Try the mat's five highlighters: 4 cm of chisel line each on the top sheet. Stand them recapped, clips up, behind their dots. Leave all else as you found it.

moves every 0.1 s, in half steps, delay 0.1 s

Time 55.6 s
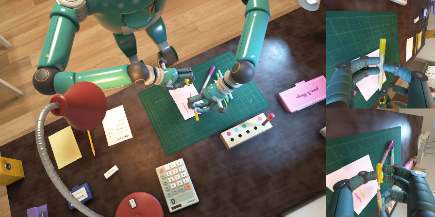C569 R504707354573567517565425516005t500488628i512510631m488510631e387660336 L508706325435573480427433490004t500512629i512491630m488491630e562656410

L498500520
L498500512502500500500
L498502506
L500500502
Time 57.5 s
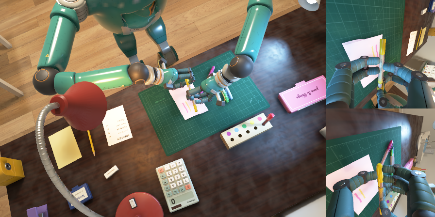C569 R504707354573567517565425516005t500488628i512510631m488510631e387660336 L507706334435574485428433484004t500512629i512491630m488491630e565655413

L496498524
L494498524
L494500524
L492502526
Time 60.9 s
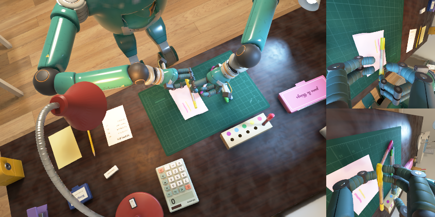C569 R504707354573567517565425516006t500486629i512510631m488510632e387660336 L514699339438577485425437483022t500520629i512481630m488481630e569649420

R504492478508506498500 L548496530504540470500
R512480448522514492500 L530506518502562474500e470490462
R522468418536522486500 L516510508500576482500e458496448
R532460400548526482500 L508510506498582486500
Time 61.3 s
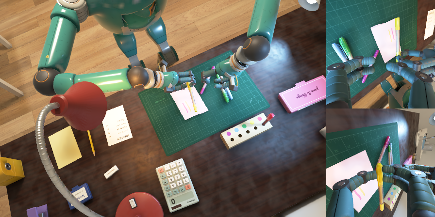C569 R505704348575563519563423506006t500486629i512510631m488510632e387661336 L525697346453588502412453506022t500520629i512481630m488481630e567645418

R541456394554530480500 L510510506494582486500
R546456400554532480500 L510510506492582488500
R552460410554532480500e548532502 L508510508492582490500
R558462422554532480500 L508510508490582490500e480492482
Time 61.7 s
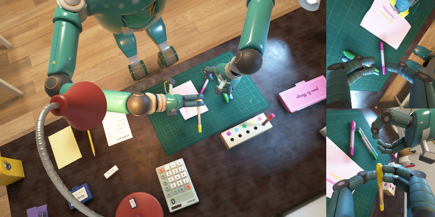C569 R514695327587544522549421463006t500486629i512510631m488510632e392671337 L527700348471593522428463559022t500520629i512481630m488481630e559645408

R566464432554532480500 L510510510488582492500e492492492
R574466444554534478500 L510508510488582494500e500494502
R578470456554534480500 L510510510488582496500e506492508
R586470466554532480500 L510508510486582500500
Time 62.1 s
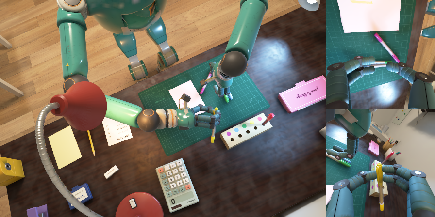C569 R529686311596522514525440424006t500486629i512510631m488510632e406677338 L530702350492596525474473593022t500520629i512481630m488481630e557644406

R592472476554532480500 L512510510486582502500
R600478486554534480500 L512512512486582504500
R600478496552532480500 L512510510488582506500
R584488504542526484500 L512510512490582508500e528502532
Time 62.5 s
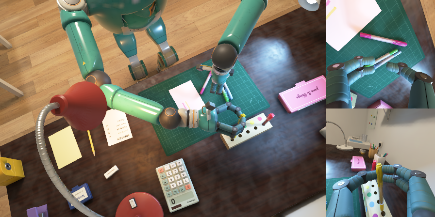C569 R548680305600506496497475403006t500486629i512510631m488510632e425679343 L533704352505599515535484592022t500520629i512481630m488481630e561644411

R562498504530518490500 L512510512490582510500e530500536
R534508502516510494500 L512508510490582510500
R514508502 L512508508492576512500
R502508500500502500500 L510508508496560510500
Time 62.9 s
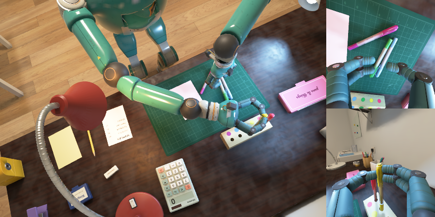C569 R562679305599500483483500401006t500486629i512510631m488510632e439679350 L535706354505600503583494556022t500520629i512481630m488481630e567645418

L506506506498542506500
L502502502498522504500
R500500500
hold
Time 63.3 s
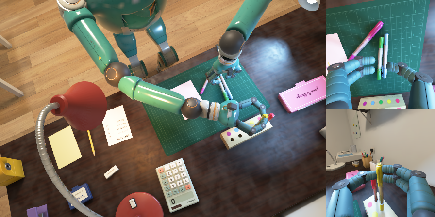C569 R562680305598500482482500402006t500486629i512510631m488510632e439680351 L537708355500600500597500526022t500520629i512481630m488481630e570647422

hold
hold
R502502500
R506504500
R506506500500500498500
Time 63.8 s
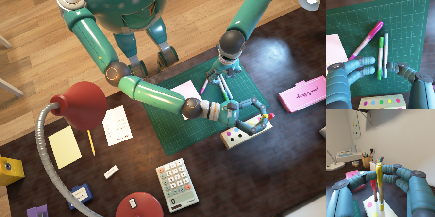C569 R563680305598500482482500402006t500486629i512510631m488510632e439680351 L537707355500600500597500525022t500520629i512481630m488481630e570647422

R504508500
R500512500
R500512500
R500512500
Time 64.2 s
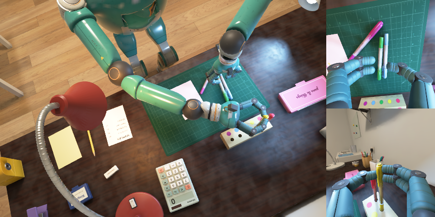C569 R563682305598499482482500402006t500486629i512510631m488510632e441681353 L537707355500600500597500525022t500520629i512481630m488481630e570647422

R500512500
R500510500
R500510500
R500512500
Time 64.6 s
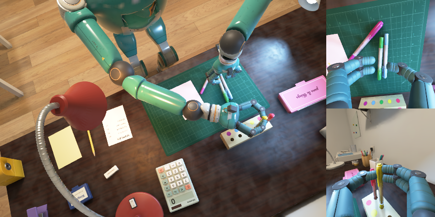C569 R563685305598499482482500402006t500486629i512510631m488510632e442683354 L537707355500600500597500525022t500520629i512481630m488481630e570647422

R500512500
R500512500
R500512500
R500512500
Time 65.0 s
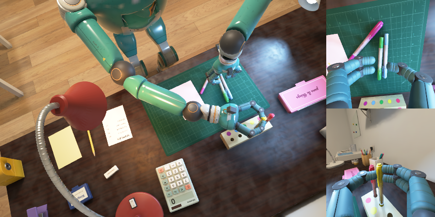C569 R563687305598499482482500402006t500486629i512510631m488510632e442684355 L537707355500600500597500525022t500520629i512481630m488481630e570647422

R502510500
R500510500
R500510500
R500508500
